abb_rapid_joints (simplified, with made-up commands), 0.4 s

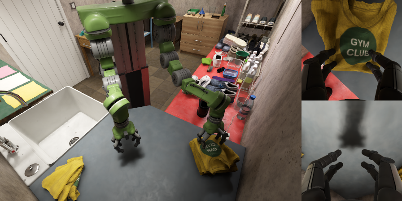R joints 7 -9 90 37 117 150 22, 531 -259 1000, 8 -2 -100, 3 100 -2, 49, tips 19 -33 147, 18 33 146, -18 32 147, -18 -33 147. L joints -5 28 37 44 43 -120 124, 679 137 927, 20 -5 -98, -22 -98 1, 80, tips 18 48 147, 18 -48 147, -18 -48 147, -18 48 147. Torso joints 708. Base. Camera 907 -294 1621, -66 29 -69, 45 89 -5
T_ROB_R: MoveAbsJ [7.5,-8.6,90.2,36.7,117.4,150.0,21.9], v10, fine, tool0;
T_ROB_R: g_MoveTo 49.3;
T_ROB_R: Set_thumb [18.6,-32.6,146.7];
T_ROB_R: Set_index [18.4,32.7,146.3];
T_ROB_R: Set_middle [-18.4,32.5,146.9];
T_ROB_R: Set_ring [-18.4,-32.6,146.8];
T_ROB_L: MoveAbsJ [-4.9,28.3,37.0,43.7,43.0,-119.8,123.5], v10, fine, tool0;
T_ROB_L: g_MoveTo 80.3;
T_ROB_L: Set_thumb [18.1,48.3,146.6];
T_ROB_L: Set_index [18.4,-48.0,146.8];
T_ROB_L: Set_middle [-18.4,-48.3,146.6];
T_ROB_L: Set_ring [-18.4,47.8,146.6];
Set_torso [708.3];
Set_base [0.0,0.0,0.0];

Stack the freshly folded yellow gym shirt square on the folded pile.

T_ROB_R: g_MoveTo 49.6;
T_ROB_R: Set_thumb [18.6,-32.0,146.7];
T_ROB_R: Set_index [18.4,32.5,146.3];
T_ROB_R: Set_middle [-18.4,32.1,147.0];
T_ROB_R: Set_ring [-18.4,-32.2,146.8];
T_ROB_L: MoveAbsJ [-4.9,28.3,38.4,43.4,44.0,-121.4,124.5], v30, fine, tool0;
T_ROB_L: g_MoveTo 80.7;
T_ROB_L: Set_thumb [18.1,48.5,146.6];
T_ROB_L: Set_index [18.4,-48.4,146.8];
T_ROB_L: Set_middle [-18.4,-47.2,146.6];
T_ROB_L: Set_ring [-18.4,49.8,146.6];
Set_base [0.0,0.1,0.0];
